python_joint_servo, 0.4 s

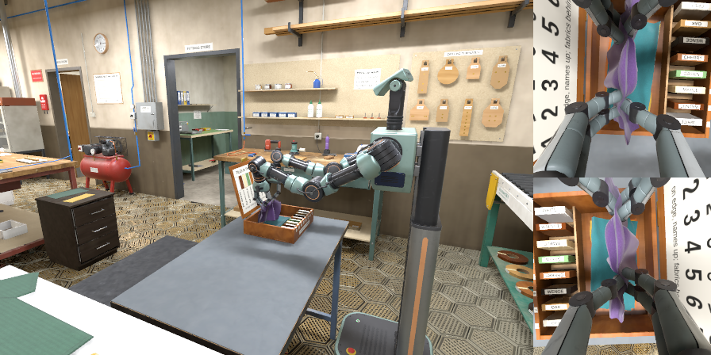R joints 53 -16 53 9 -103 15, 645 -20 951, 0 31 -95, 100 -1 0, 0, tips 0 -5 146, 12 8 148, -12 7 148. L joints 51 -9 58 12 -107 10, 645 85 951, 0 -30 -95, -100 1 0, 0, tips 0 5 143, 12 -7 145, -12 -6 145. Torso joints 724. Base. Camera 14 1407 1458, 41 -88 -24, -91 -42 0
right.servo_j([0.930, -0.273, 0.922, 0.152, -1.793, 0.265])
right.gripper.move(0.000)
right.move_thumb(0.000, -0.005, 0.146)
right.move_index(0.012, 0.008, 0.148)
right.move_middle(-0.012, 0.007, 0.148)
left.servo_j([0.896, -0.164, 1.015, 0.206, -1.871, 0.181])
left.gripper.move(0.000)
left.move_thumb(0.000, 0.005, 0.143)
left.move_index(0.012, -0.007, 0.145)
left.move_middle(-0.012, -0.006, 0.145)
torso.move(0.724)
base.move(0.000, 0.000, 0.000)

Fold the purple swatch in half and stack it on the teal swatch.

right.servo_j([0.977, -0.260, 0.915, 0.172, -1.830, 0.272])
right.move_thumb(0.000, 0.011, 0.138)
right.move_index(0.012, -0.005, 0.142)
right.move_middle(-0.012, -0.006, 0.142)
left.servo_j([0.950, -0.174, 0.987, 0.209, -1.893, 0.200])
left.move_thumb(0.000, -0.002, 0.140)
left.move_index(0.012, 0.000, 0.142)
left.move_middle(-0.012, 0.000, 0.142)
